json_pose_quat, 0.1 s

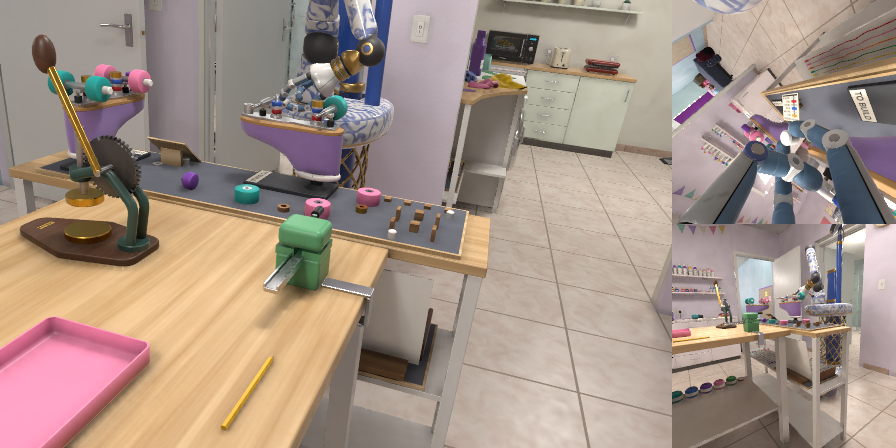R 342 22 982, 14 -80 -59, 90 35 -26, 23, tips 0 28 102, 13 7 147, -14 7 148. Base. Camera 1678 587 1246, -88 -26 -39, -32 94 10
{"arm": {"position": [0.342, 0.022, 0.982], "rotation": [0.296, 0.455, 0.766, -0.345], "gripper": 0.023, "thumb": [0.000, 0.028, 0.102], "index": [0.013, 0.007, 0.147], "middle": [-0.014, 0.007, 0.148]}, "base": [0.000, 0.000, 0.000]}

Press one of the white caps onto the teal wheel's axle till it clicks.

{"arm": {"position": [0.345, 0.079, 0.965], "rotation": [0.373, 0.488, 0.745, -0.259], "gripper": 0.008, "index": [0.000, 0.005, 0.142], "middle": [-0.002, 0.006, 0.143]}}
